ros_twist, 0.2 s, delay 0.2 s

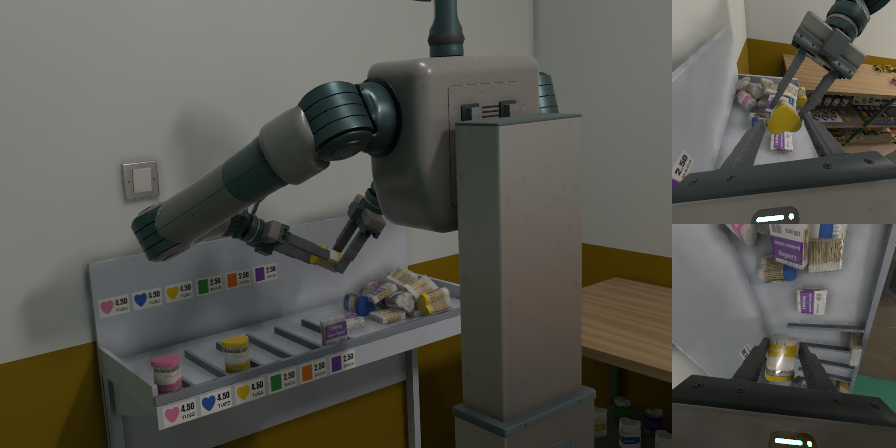R 576 -101 171, 45 36 -82, -88 35 -33, 55. L 592 -48 191, -18 -86 -49, -96 4 28, 73. Base. Camera -991 999 630, 80 -56 -19, -58 -81 -5

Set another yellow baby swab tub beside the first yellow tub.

right_twist: {linear: {x: 0.000, y: 0.000, z: 0.000}, angular: {x: 0.00, y: 0.00, z: 0.00}}
right_gripper: {position: 0.053}
left_twist: {linear: {x: 0.002, y: -0.001, z: -0.001}, angular: {x: 0.00, y: 0.01, z: -0.01}}
left_gripper: {position: 0.064}
cmd_vel: {linear: {x: 0.000, y: 0.000}, angular: {z: 0.00}}
